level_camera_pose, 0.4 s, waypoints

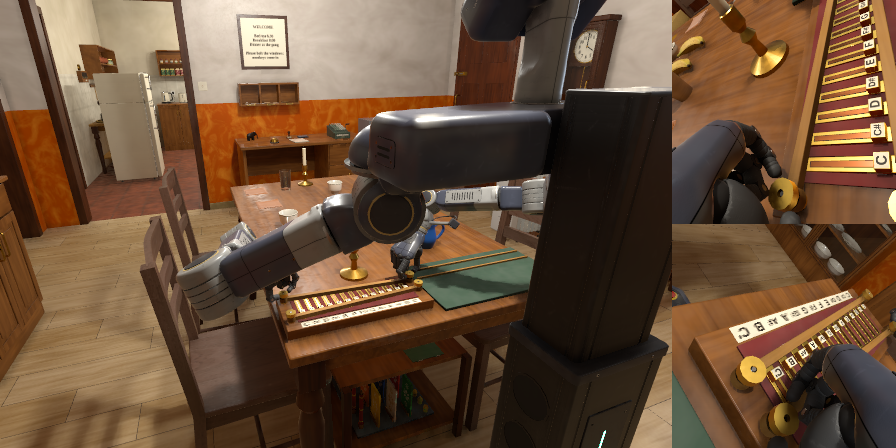R 210 566 1009, 0 100 0, -69 0 -72, 19, tips 17 23 107, 17 71 108, 7 43 73, -10 40 64, -22 39 57. L -155 567 906, 0 100 -1, -60 -1 -80, 19, tips 17 -23 106, 17 -71 108, 7 -44 73, -10 -40 64, -22 -40 57. Base. Camera 1375, -1 36 93, 100 1 0
R553642502500600500431500428019t500500500i500500500m500500500r500500500l500500500 L461642477500600499440499420019t500500500i500500500m500500500r500500500l500500500 B500500500

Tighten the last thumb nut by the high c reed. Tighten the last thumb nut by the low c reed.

R552641502500600500482499402015t500505500i500495500m500500501r500500502l501500503 L461642476500600500494500400015t500495500i500505500m500500501r500500501l501501503
